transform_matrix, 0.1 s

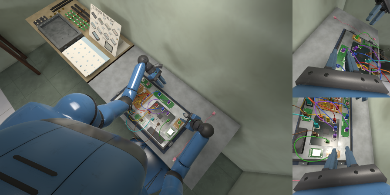R 481 -19 186, 15 60 -78, 93 18 32, 28. L 569 245 181, 8 -78 -63, -96 -22 16, 28. Base. Camera 154 -74 1155, 24 31 -92, 71 -71 -6
right matrix: -0.339 0.928 0.152 0.481 0.776 0.185 0.603 -0.019 0.532 0.323 -0.783 0.186; gripper: 0.028
left matrix: 0.262 -0.962 0.078 0.569 -0.589 -0.224 -0.776 0.245 0.764 0.158 -0.626 0.181; gripper: 0.028
base: 0.000 0.000 0.000

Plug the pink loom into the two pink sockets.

right matrix: -0.480 0.842 0.247 0.507 0.794 0.298 0.530 -0.042 0.372 0.451 -0.811 0.202
left matrix: 0.377 -0.926 0.035 0.596 -0.558 -0.256 -0.789 0.227 0.739 0.278 -0.613 0.195
